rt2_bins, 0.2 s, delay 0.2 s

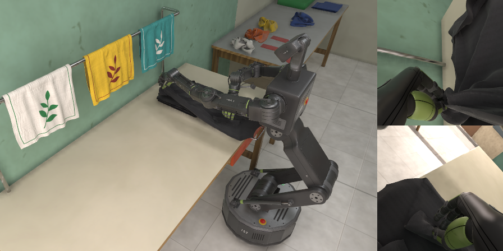R 286 63 858, -1 0 -100, -27 96 0, 6, tips 15 39 123, 22 66 127, 3 55 125, -13 58 122, -29 59 110. L 767 79 887, 48 12 -87, -43 90 -11, 0, tips 14 -41 124, 22 -54 127, 3 -50 124, -13 -47 121, -28 -49 109. Base. Camera -271 1438 1968, 41 -66 -63, -84 -55 3

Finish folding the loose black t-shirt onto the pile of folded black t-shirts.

0 128 129 124 128 128 129 123 128 128 128 128 128 127 128 132 128 128 128 128 129 130 127 128 128 128 128 128 128 255 128 128 128 128 128 128 128 128 128 128 128 128 128 128 128 128 128 128
